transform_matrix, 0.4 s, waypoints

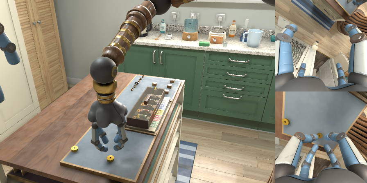R 516 170 98, 0 -1 -100, -98 21 0, 35, tips 0 -28 179, 28 0 179, 0 27 178, -28 0 179. L 522 556 509, 0 0 -100, 0 -100 0, 195, tips 0 110 179, 110 0 179, 0 -110 179, -110 0 179. Base. Camera 92 719 664, 44 -77 -46, -87 -48 -2
right matrix: -0.213 -0.977 -0.004 0.516 -0.977 0.213 -0.014 0.170 0.015 0.001 -1.000 0.098; gripper: 0.035; thumb: 0.000 -0.028 0.179; index: 0.028 0.000 0.179; middle: 0.000 0.027 0.178; ring: -0.028 0.000 0.179
left matrix: 1.000 0.000 -0.002 0.522 0.000 -1.000 0.000 0.556 -0.002 0.000 -1.000 0.509; gripper: 0.195; thumb: 0.000 0.110 0.179; index: 0.110 0.000 0.179; middle: 0.000 -0.110 0.179; ring: -0.110 0.000 0.179
base: 0.000 0.000 0.000

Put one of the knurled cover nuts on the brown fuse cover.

right matrix: -0.006 -1.000 -0.003 0.516 -1.000 0.006 0.002 0.177 -0.002 0.003 -1.000 0.059; gripper: 0.036; thumb: 0.000 -0.027 0.179; index: 0.028 0.000 0.178; ring: -0.028 0.000 0.178
left matrix: 1.000 0.000 -0.002 0.522 0.000 -1.000 0.000 0.555 -0.002 0.000 -1.000 0.510
